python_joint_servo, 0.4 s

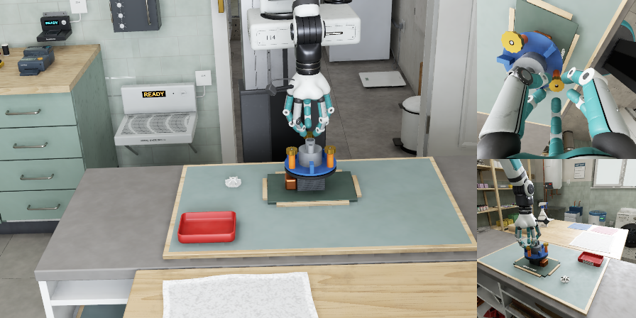R joints -1 30 117 0 33 -140, 522 12 160, 0 0 -100, -77 63 0, 36, tips 0 -26 147, 25 -8 147, 15 21 146, -16 21 146, -25 -8 147. Torso joints 834. Base. Camera 2062 -191 849, -90 1 -44, 4 100 -6
arm.servo_j([-0.023, 0.515, 2.049, 0.007, 0.578, -2.438])
arm.gripper.move(0.036)
arm.move_thumb(0.000, -0.026, 0.147)
arm.move_index(0.025, -0.008, 0.147)
arm.move_middle(0.015, 0.021, 0.146)
arm.move_ring(-0.016, 0.021, 0.146)
arm.move_little(-0.025, -0.008, 0.147)
torso.move(0.834)
base.move(0.000, 0.000, 0.000)

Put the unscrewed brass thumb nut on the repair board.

arm.servo_j([-0.023, 0.547, 2.048, 0.007, 0.548, -2.421])
arm.move_index(0.024, -0.008, 0.146)
arm.move_middle(0.016, 0.021, 0.146)
